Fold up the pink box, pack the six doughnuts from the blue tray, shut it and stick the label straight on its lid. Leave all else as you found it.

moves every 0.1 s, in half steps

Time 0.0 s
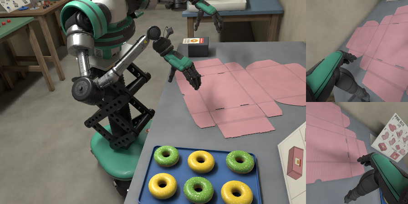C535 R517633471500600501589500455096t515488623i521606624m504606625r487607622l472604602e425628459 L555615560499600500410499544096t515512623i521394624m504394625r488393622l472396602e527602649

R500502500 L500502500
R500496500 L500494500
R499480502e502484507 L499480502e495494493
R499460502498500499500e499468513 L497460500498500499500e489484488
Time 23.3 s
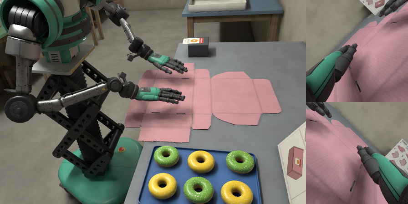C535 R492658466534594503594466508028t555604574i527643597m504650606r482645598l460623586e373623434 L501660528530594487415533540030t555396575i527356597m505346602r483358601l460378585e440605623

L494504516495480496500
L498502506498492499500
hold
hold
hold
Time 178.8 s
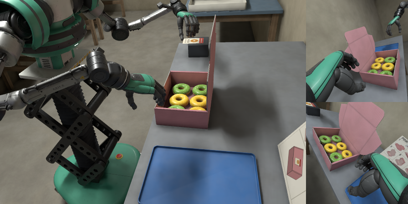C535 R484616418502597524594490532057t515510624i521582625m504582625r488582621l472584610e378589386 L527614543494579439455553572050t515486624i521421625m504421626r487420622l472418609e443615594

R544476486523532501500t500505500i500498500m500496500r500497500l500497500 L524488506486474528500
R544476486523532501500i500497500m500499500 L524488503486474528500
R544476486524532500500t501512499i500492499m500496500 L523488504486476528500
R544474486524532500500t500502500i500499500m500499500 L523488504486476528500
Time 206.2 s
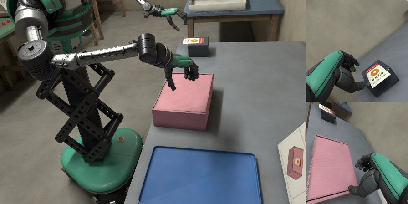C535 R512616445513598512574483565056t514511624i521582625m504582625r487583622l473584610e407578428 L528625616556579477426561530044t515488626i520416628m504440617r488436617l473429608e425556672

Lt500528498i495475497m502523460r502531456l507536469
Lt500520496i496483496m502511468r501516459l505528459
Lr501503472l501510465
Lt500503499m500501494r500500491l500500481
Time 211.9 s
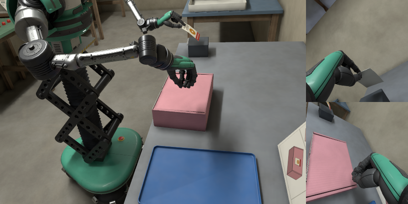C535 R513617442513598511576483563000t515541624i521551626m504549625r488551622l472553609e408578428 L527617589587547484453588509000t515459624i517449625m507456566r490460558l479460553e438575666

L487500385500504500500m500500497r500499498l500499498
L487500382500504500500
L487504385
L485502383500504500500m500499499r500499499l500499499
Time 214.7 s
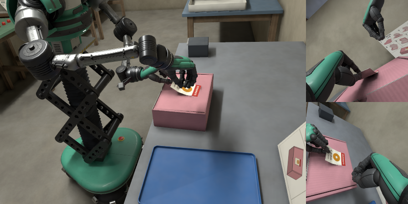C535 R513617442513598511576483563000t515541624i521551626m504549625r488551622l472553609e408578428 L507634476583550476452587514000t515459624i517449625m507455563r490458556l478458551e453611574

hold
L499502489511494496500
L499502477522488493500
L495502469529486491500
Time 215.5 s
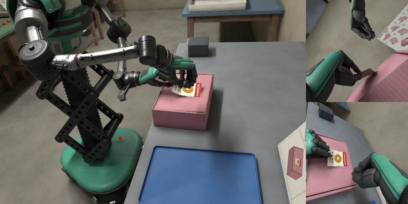C535 R513617442513598511576483563000t515541624i521551626m504549625r488551622l472553609e408578428 L507634471588546495456586526000t515459624i517449625m507455563r490458556l478458551e447607562

hold
hold
hold
L499502513485502502500
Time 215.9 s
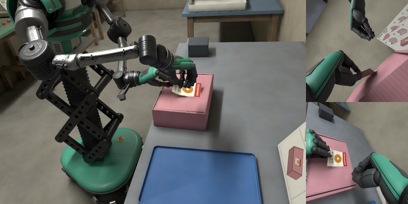C535 R513617442513598511576483563000t515541624i521551626m504549625r488551622l472553609e408578428 L507634471588547495456586526000t515459624i517449625m507455563r490458556l478458551e447607562

L499500523469504508500
L499502531461506511500e520516544
L499500528465506509500
L500502518479504506500
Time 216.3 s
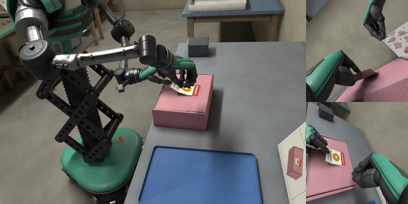C535 R513617442513598511576483563000t515541624i521551626m504549625r488551622l472553609e408578428 L507634476584549479451587507000t515459624i517449625m507455563r490458556l478458551e450610570

hold
L498502499497500500500
hold
hold
hold
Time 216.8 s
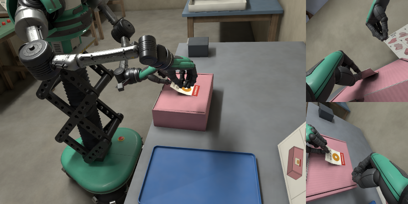C535 R513617442513598511576483563000t515541624i521551626m504549625r488551622l472553609e408578428 L506634476584549478451587505000t515459624i517449625m507455563r490458556l478458551e450611571

L503504484511490496500
L505504473521484492500
L501500474517486493500
hold
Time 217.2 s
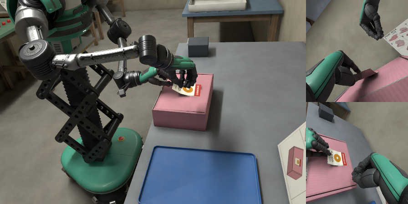C535 R513617442513598511576483563000t515541624i521551626m504549625r488551622l472553609e408578428 L507634473587548489453588510000t515459624i517449625m507455563r490458556l478458551e446608562

hold
hold
hold
hold
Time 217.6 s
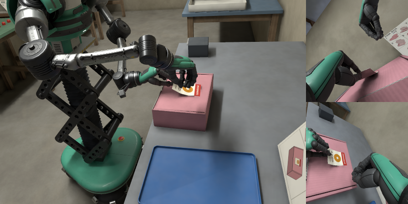C535 R513617442513598511576483563000t515541624i521551626m504549625r488551622l472553609e408578428 L507634473587548490453588510000t515459624i517449625m507455563r490458556l478458551e446608562

hold
L497502513490508502500
L494502524482514505500
L497502524485512505500
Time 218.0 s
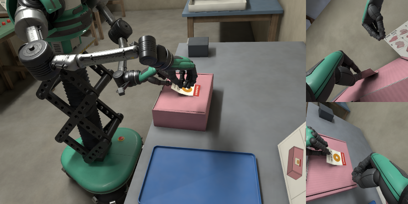C535 R513617442513598511576483563000t515541624i521551626m504549625r488551622l472553609e408578428 L507634475586548483452587507000t515459624i517449625m507455563r490458556l478458551e448610567

hold
hold
hold
hold
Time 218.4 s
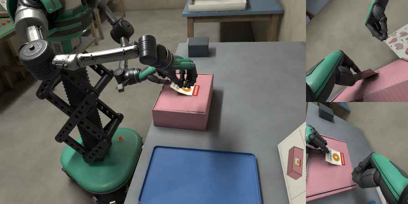C535 R513617442513598511576483563000t515541624i521551626m504549625r488551622l472553609e408578428 L506634476585549480451587505000t515459624i517449625m507455563r490458556l478458551e449611570

R513516528499510504500 L502502501497498500500
R526530558499522510500 L500502503493498502500
R538540578499528513500
R539540580500530516500
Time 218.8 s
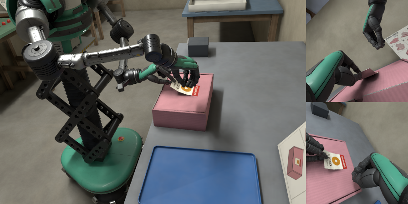C535 R517622451509599510584488553000t515541624i521551626m504549625r488551622l472553609e411580430 L506634476585549479451587502000t515459624i517449625m507455563r490458556l478458551e449611569

R538542581500530516500
R536544580499530513500
R534548573499528513500e543506530 L500502500
R531548562499524510500
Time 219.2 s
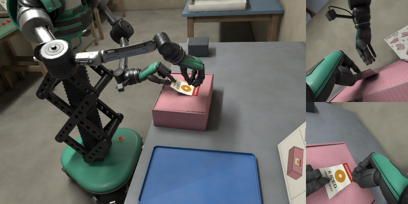C535 R524630466500600509593497535000t515541624i521551626m504549625r488551622l472553609e420582435 L506634476585549479451587502000t515459624i517449625m507455563r490458556l478458551e449611569

R518550537499516507500
R507550517 Lt503488496r500499500
R499542502
R498532499
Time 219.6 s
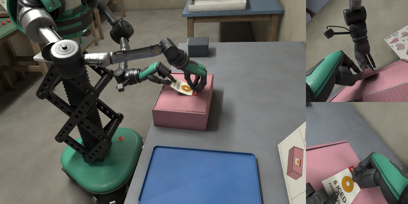C535 R527639471497600508596500529000t515541624i521551626m504549624r488551622l472553609e423585439 L506634476585549479450587502000t515459624i517449625m507455563r490457556l478458551e449611569

R498518499
Rt502517494i499491496m500497499
R498516499t504530485i498483492m501494497
Rt506536480i498480490m501492496
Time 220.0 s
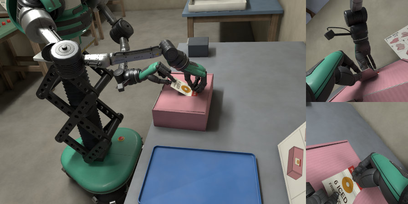C535 R527640471498600509596499529000t514543623i521550625m504547624r488550622l472553609e423585439 L507634476585549479451587502000t515459624i517449625m507455563r490457556l478458551e449611569

Rt506534480
R494508500 L501504498500500503500
R489494501 L504510498502500510500
R476492506 L505514497504500517500
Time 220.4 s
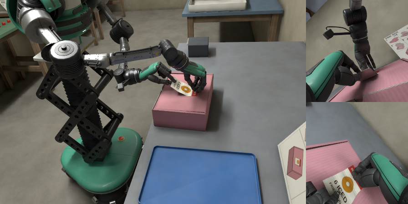C535 R526639472498600508596500529000t514546622i521551626m505548624r488550622l472553609e423585439 L507635476583551479448586503000t515459624i517449625m507455563r490457556l478458551e449611569

R465496509 L507516498507500519500
R464510508 L503512500505500515500
R479522506
R495522503t504524487i498483492m499494497 L500504500500500503500
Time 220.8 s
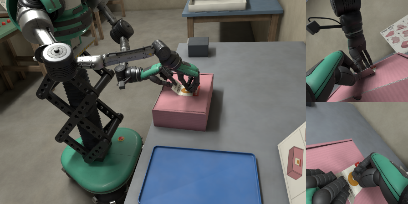C535 R520640473498600508596499529000t514546622i521551625m505548624r488550622l472553609e418585436 L507637476578560481440580505000t516459624i517449625m507455563r490457556l478458551e449612570

R499520502t503516492i499488495m499497499 L500502500
Rt502508496i500494498m499500500
Rt501499499i500499500m499502501
Rt500498500i500501501m499503502
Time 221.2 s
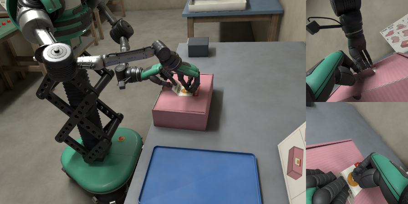C535 R521640473499600509596499529000t514543623i522549625m504547624r488550622l472553609e418585436 L507638476577560481439579505000t516459624i517449625m507455563r490457556l478458551e449612570

Rt500499499m499503502
R496518502t501507497i500498499m500502501
Rt503521490i499491495m500498499 Lt502491497i502509497
Rt505533482i498484491m501494497 L500498500t501497499i501503499
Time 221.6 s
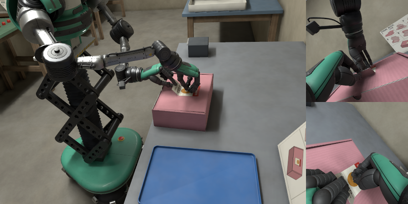C535 R521640473498600508596499529000t514542622i522547625m503547623r488550621l472553609e418585436 L507638476577560481439579505000t516459624i517449625m507455563r490457556l478458551e449612570

Rt506533482i497484491 Lt500501500i500499500e509494502
L501498498t500501500i499499500
R494514498i499483491r500501500 Lt500501500i499498500
R486504501 L503500500t500501500i500497500
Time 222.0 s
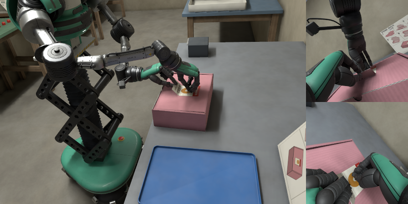C535 R520640473498600508596499529000t512548621i520549625m502548623r488550622l472553609e418585436 L508637476578560481440580505000t516462625i516448625m507455563r490457556l478458551e450611570

R476494503t507528484i499481490m502492496 Lt500505500i499493500m500500502r500501501l500501501
R478504504 Lt500509499i499490500m500499504r500500503l500500503
R487518502t506524486i499484492m502493497 Lt500510499m500501507r500502506l500501503
R496522502t505516491i500488495m502495498 Lt500509499m500501504r500501503l501502506
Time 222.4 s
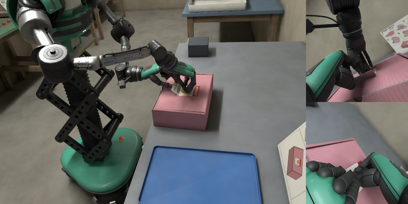C535 R517640474498600508596499529000t512549621i520549625m502549623r488551622l472553609e415585434 L508637476578560481440580505008t515470624i516439625m507455567r490458559l478459553e450611570

R497518500t503508495i501493497m502498500 Lm500499503r500503504l501501503
Rt501500499i499498500m501500501 Lm500501504r500502504l500500503
Rt499494502i498504502m500502502 Lt499500500l500500502
Rt499495501 Lt500498500m500501503
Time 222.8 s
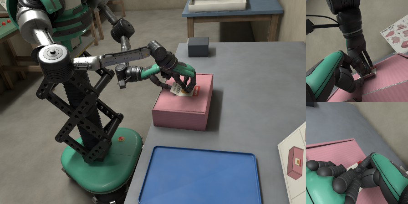C535 R517640474498600508596499529000t514549620i523547625m503548623r488551621l472553609e415585434 L508637476578560481440580505013t515475624i516438625m507456573r490461564l478460558e450611570

Rt499493501i500503501 Lt500497501i499498501r500499501
Ri501503501 L501502498t500496501i499497501r500499501l501500501
Rt498494501 Lr500499501
R496518502 Lt500497500
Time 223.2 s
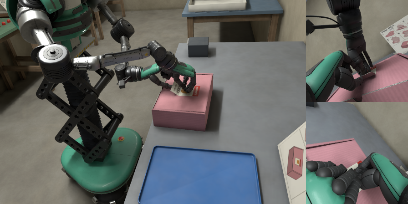C535 R517640474498600508596499529000t514548619i523547625m503548623r488551621l472553609e415585434 L507637476578560481440580505009t515471625i515438625m507456574r490460566l479460559e450611570

R496522502t498494501i502504501
R496524502m499503503 Li499497500
Rt497495500
R496524502t497496500i502505502m499503503
Rt497496500m499504503
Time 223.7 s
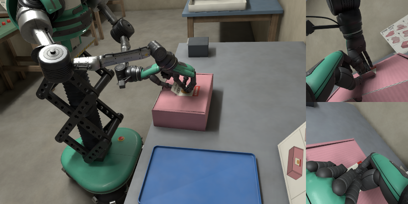C535 R517640474499600508596499529000t514547618i523546624m503546623r488550621l472553609e416585434 L507637476578560481440580505008t515469624i515437625m507456574r490460566l479460559e450611570

hold
Lt500501500
hold
Rt497496501
R493526502 L497504500i499498501
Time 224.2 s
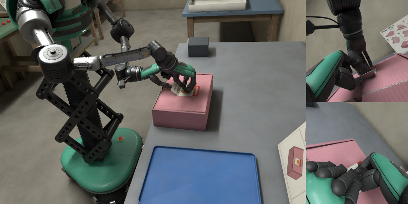C535 R517640474499600509596499529000t514546617i523546624m503546623r488550621l472553609e416585434 L507637476578560481440580505009t515470624i515437625m507456574r490460566l479460559e450611570

L493504502
Rt497495501i502506502 L490504502
Rt496493502i503507502m498506504 L487502502t500499499i500501499
L485500502t500498499
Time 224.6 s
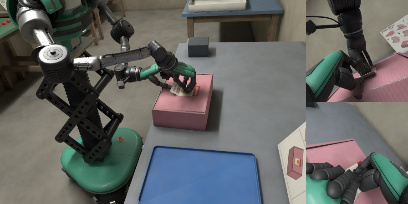C535 R517640474499600509596499529000t514546617i523546624m503546623r488550621l472553609e415585434 L506637476578560481440580505011t516472625i515435626m507456574r490460566l479460559e449611571

R494526500 L482500503i500502500
L482500503i500501500
L483500501
L490504502
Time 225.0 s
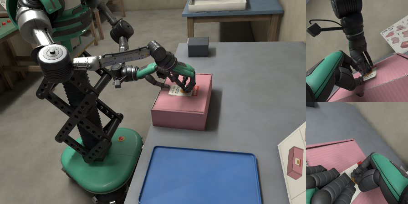C535 R517640474499600509596499529000t514545618i524545624m503545622r488549621l472553609e415586434 L503637477578560481440580505008t516470624i515437625m507456574r490460566l479460559e449613572

L492504501
R497528497 L490504502
L492504503
L492506503
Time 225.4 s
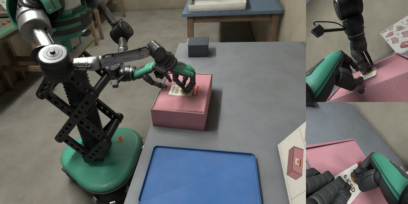C535 R517640474499600509596499529000t514545618i524545624m503545622r488549621l472553609e415586434 L500637478578560481440580505008t516470624i515437625m507456574r490460566l479460559e448613573

L493504502
Rm498508505 L496504499
hold
hold
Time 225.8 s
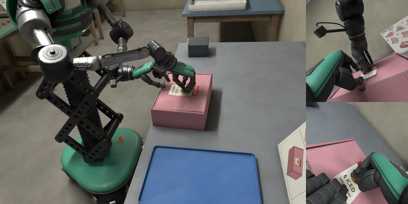C535 R517640474499600509596499529000t514545618i524545624m503545622r488549621l472553609e415586434 L499636478578560481440580505008t516470624i515437625m507456574r490460566l479460559e448614573

hold
Rm497508505
L504506498
L505506497
L505506497
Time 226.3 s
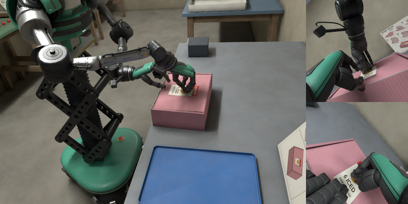C535 R517640474499600509596499529000t514545618i524545624m503545622r488549621l472553609e415586434 L499637478578560481440580505008t516470624i515437625m507456574r490460566l479460559e448614573

L505506497
hold
hold
hold
R484516500499500504500m497509506 L484490515
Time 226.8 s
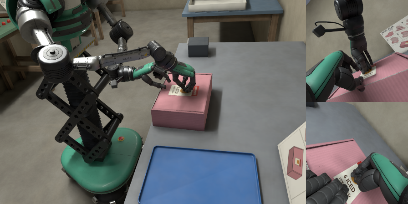C535 R517640474499600509596499529000t514545618i524545624m503545622r488549621l472553609e415586434 L499637478578560481440580505008t516470624i515437625m507456574r490460566l479460559e448614573

R472506499 L468474536e514510542
R472518502500500506500i502507502 L473464561e524510566
R480534501t499498501i500504501 L491460580e529506582
R487540502t503513497i499496499m499499500 L513462597e530500596
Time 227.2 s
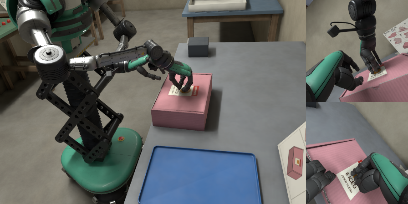C535 R514639474499600508596499529000t510540619i525549625m501552626r487551622l472553609e413585432 L495630489577560480439579505008t516470624i515437625m507456574r490460566l479460559e452616584

R487536502t505527489i497488494m500495498 L529464603e531492604
R485522502t506531485i497484492m500494498 L538466605e528486607
R479510503t504521489i495490495m499495499 L538468602e522482605
R468508506t502504498i499497498m499499501 L535468597e518476598
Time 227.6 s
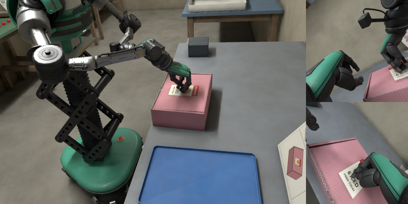C535 R512640475497600508596500529000t511559613i519544623m502550624r488551621l472553609e412585432 L501623509577560480439579505008t516470624i515437625m507456574r490460566l479460559e457614605

R460516510500500503500t502495504i504499499m499500502 L528470583
R469526508t501488507i504504501m499502502 L517482550
R485534502t499482509i502508503m498505503 L507496519
R492536501
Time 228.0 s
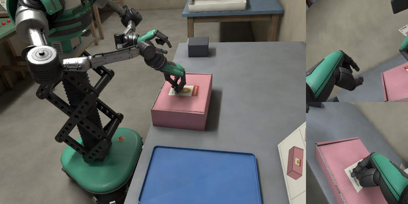C535 R507640476498600508596499529000t513556616i523546623m502549624r488551621l472553609e408584430 L504618521577560480440580505008t516470624i515437625m507456574r490460566l479460559e458610617

Rm498505504
Ri501504501
Rm498506504
Rt497487505i502504501
Ri502504502
Rt497486505
hold
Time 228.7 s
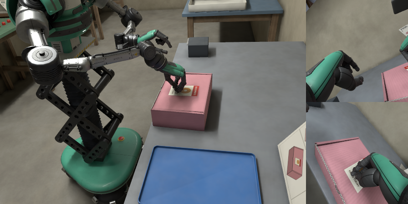C535 R508640476499600508596499529000t514553618i524548624m502548623r488551621l472553609e408585430 L504618521578560481440580505008t516470624i515437625m507456574r490460566l479460559e458610617

hold
L501502498
Rt496487504i502504502m499505504
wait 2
R489504498t496485504i503507502m498508504r500503501l500502501 Lt500506500i500493500
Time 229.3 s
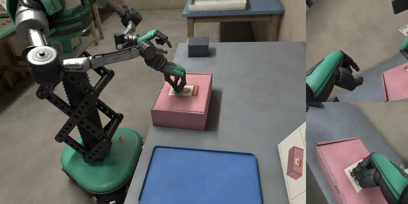C535 R508640476499600508596499529000t514552618i524547625m502548623r488551621l472553609e408585430 L504618521578560481440580505008t516470624i515437625m507456574r490460566l479460559e458610617

R489476491t495474506i504517504m498518506r499514502l498511502 Lt500512500i500487500
R498452469501492498500t495462505i503529503m497530505r499523501l499521501 Lt500516500i500484500
R507438447499484492500t499469502i500527501m498524502r500523500l500522500
R509442426501476487500t502482500i499518499m500515499r500513499l501515499
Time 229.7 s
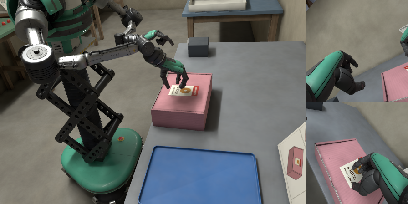C535 R507632470499600508594499534042t509518623i528574628m500575629r487572623l471572611e406581428 L504618521578560481440580505031t515485624i515421625m507456574r490460566l479460559e458610617

R511452411501470487500t503493500i498508498m500510499r501505499l501510498
R512460404500468484500t502499500i497502498m500506499r501505499l501506499
R514462406500468484500t502501501i497500499m500502499
R514466411500470484500i497500500m501499499
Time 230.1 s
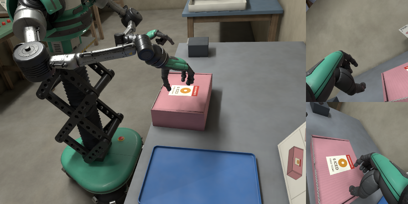C535 R510623452507599509585489552057t512512623i524581626m500584628r487580622l472583609e404579426 L504618521578560481440580505034t515487624i515420625m507456574r490460566l479460559e458610617

R512470423501472487500i498500500m501498499
R507482453499482492500t501501500
Ri499499499m501499499
Rm501499499
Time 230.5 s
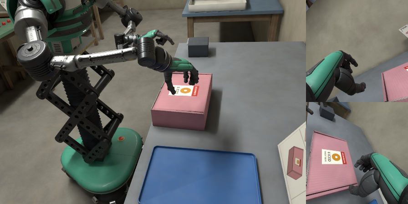C535 R512618442512599511576484563054t513513624i522581626m501583627r487581622l472583609e406579427 L504618521578560481440580505034t515487624i515420625m507456574r490460566l479460559e458610617

Rt501500500
Rm502499500
Ri499500500
Rm501499500
Rt501500500m501499499 L497502500
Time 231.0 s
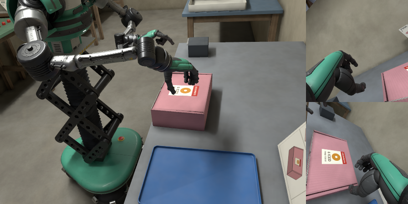C535 R512618442512599510576484563053t514513624i521581625m504581626r488581622l472583609e406579427 L504618521578560481440580505034t515487624i515420625m507456574r490460566l479460559e458610617

hold
hold
L499502502
hold
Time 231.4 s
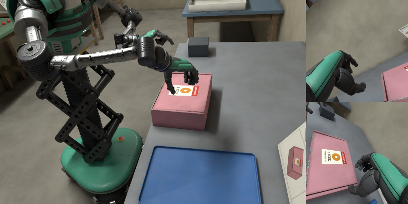C535 R512618442512599510576484563053t515513624i521581625m504580625r488581622l472583609e406579427 L504618521578560481440580505034t515487624i515420625m507456574r490460566l479460559e458610617

hold
hold
hold
hold
